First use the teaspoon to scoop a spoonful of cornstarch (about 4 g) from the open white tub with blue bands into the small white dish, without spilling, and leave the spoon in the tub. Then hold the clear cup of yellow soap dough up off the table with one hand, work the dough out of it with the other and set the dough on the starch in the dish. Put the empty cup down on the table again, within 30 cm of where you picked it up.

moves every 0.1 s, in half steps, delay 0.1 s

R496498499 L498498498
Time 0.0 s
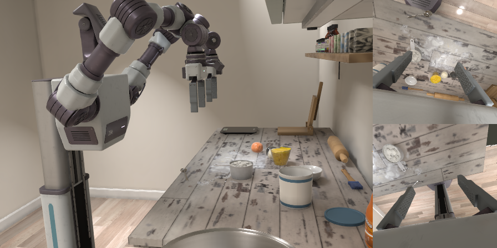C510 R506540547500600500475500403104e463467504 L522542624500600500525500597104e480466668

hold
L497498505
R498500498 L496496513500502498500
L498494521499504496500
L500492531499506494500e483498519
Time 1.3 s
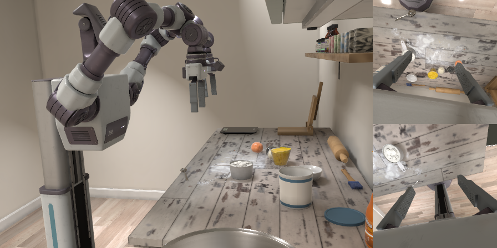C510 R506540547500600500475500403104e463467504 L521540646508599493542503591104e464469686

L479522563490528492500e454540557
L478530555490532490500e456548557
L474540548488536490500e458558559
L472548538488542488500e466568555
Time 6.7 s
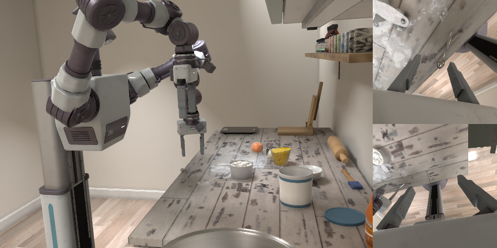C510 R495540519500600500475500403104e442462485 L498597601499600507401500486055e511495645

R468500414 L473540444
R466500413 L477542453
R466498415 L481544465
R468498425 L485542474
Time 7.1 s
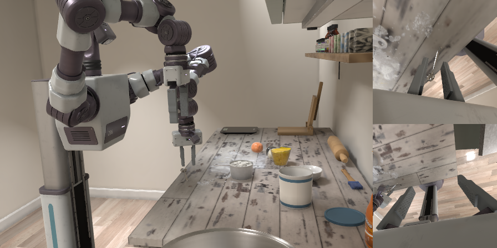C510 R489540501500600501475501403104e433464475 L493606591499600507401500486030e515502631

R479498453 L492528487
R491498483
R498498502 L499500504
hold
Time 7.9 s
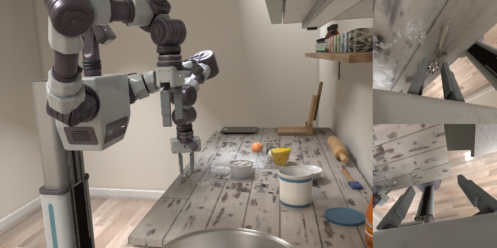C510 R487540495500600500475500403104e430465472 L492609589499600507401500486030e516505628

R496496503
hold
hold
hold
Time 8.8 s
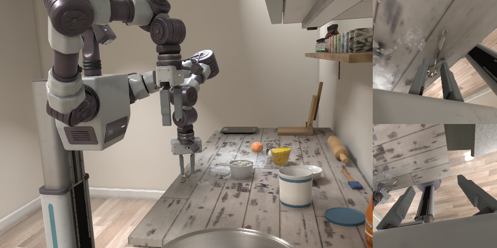C510 R487539495500600500475500403104e429465472 L494610581499600507401500485024e515506618

L502526445
R497498505 L500536476
L500534498
L501520504
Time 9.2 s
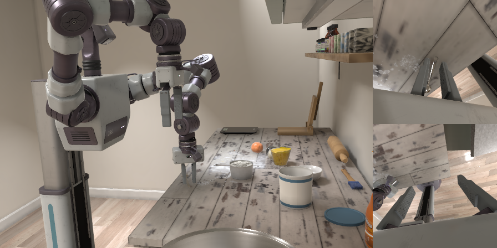C510 R486540495500600500475500403104e429465472 L494616570499600507401500485024e515511611

L498508502
hold
hold
hold
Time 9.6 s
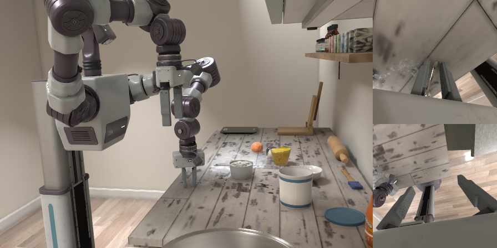C510 R486540495500600500475500403104e429465472 L495618570499600507401500485024e516512610

hold
hold
L499500504
L499500506
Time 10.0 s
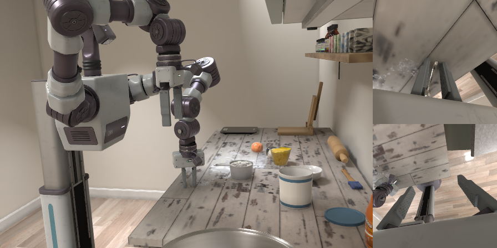C510 R486540495500600500475500403104e429465472 L494618570499600507401500485024e516512611

L499500506
hold
hold
L499502504
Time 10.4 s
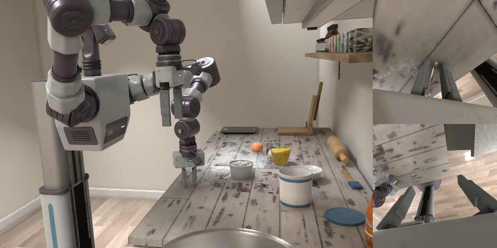C510 R486540495500600500475500403104e429465472 L495618571499600507401500485024e516512611

hold
L499504504
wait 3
L499504504502500500492
hold
L499506504
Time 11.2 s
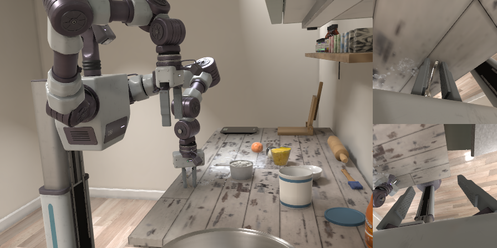C510 R486540495500600500475500403104e429465472 L494618571499600507401500486021e516512611

hold
L498504502500500500492
L498504502500500500492
L500502502500500500488
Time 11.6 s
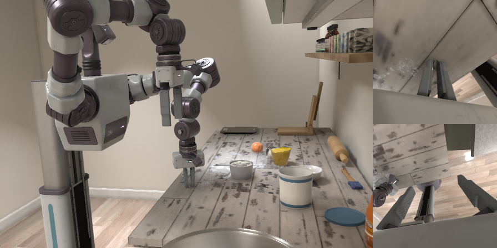C510 R486540495500600500475500403104e429465472 L494619571499600507401500485009e516513611

hold
hold
hold
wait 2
L509468494
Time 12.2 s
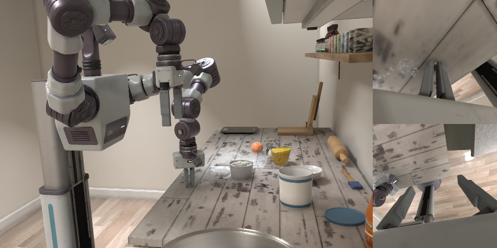C510 R486540495500600500475500403104e429465472 L495619571499600507401500485008e516513611

L520434488
L527414483
L525416483
L531418480
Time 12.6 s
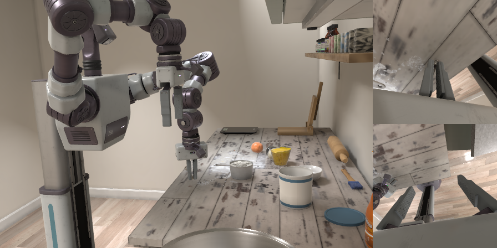C510 R487540495500600500475500403104e429465472 L499607568499600507401500485008e513502613

L538420477498500498500e481444506
L553420466487496494500e483450519
L567418453476490490500e488458535
L579422443467486488500
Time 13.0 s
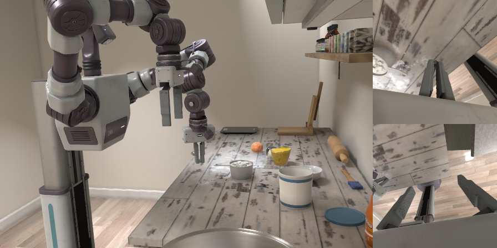C510 R486540495500600500475500403104e429465472 L508590562501600502401501484008e510492617

L586426437463486485500
L593430434463486485500
L595432431463486485500
L597438431463486485500
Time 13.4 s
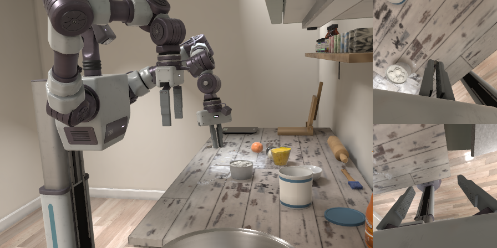C510 R487540495500600500475500403104e429465472 L527575549511597478404505473008e510490624

L599442429462484483500
L603446428460484481500
L607454427458484481500e514532499
L610460427456484482500e517542495
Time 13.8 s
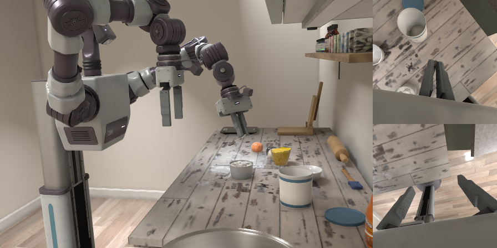C510 R486540495500600500475500403104e429465472 L547564534526586456408507461008e512493625

L608468427456482482500e520554486
L608474425454482482500e521566480
L610478425454482480500
L610478427456482480500
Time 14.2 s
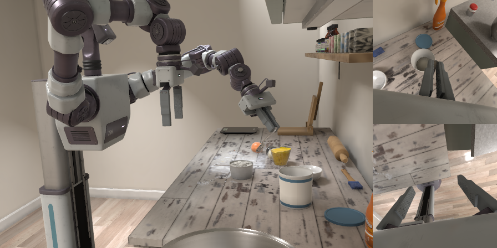C510 R487540495500600500475500403104e429465472 L570558519541565436414504449008e515505620

L602480434458484481500
L564488460472490489500
L524496485
hold
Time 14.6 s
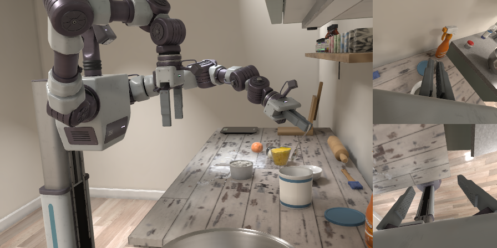C510 R487540495500600500475500403104e429465472 L588554508552545428419499441008e517515614

L493498503500500498500
L494498503
hold
L498514500498500498500
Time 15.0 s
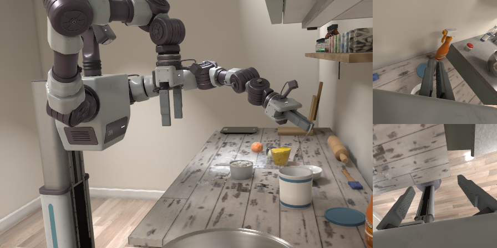C510 R486539495500600500475500403104e429465472 L587554508553544428419500441008e517515614

L496536503493500495500
L497554505488500492500
L497560507486500492500
L497560505488500492500
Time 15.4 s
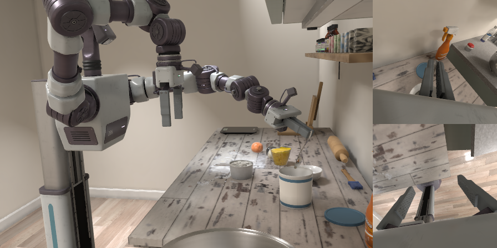C510 R486540495500600500475500403104e429465472 L587560508554540426419500441008e518521616

L497556505490500492500
L496550501493500495500
L496544501
L498540500
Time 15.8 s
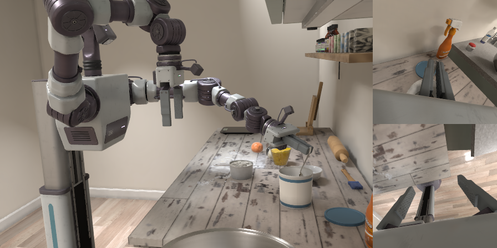C510 R487540495500600500475500403104e429465472 L587574508556532424419500441008e518534617

L498540500500500498500
L500538500
L500540502
L499532504505500503500
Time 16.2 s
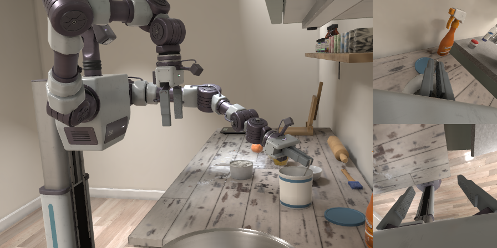C510 R486540495500600500475500403104e429465472 L588582507556531424419500441008e518540615

L493526507514500512500
L492514510521500516500
L490518512524500518500
L494518511526500518500
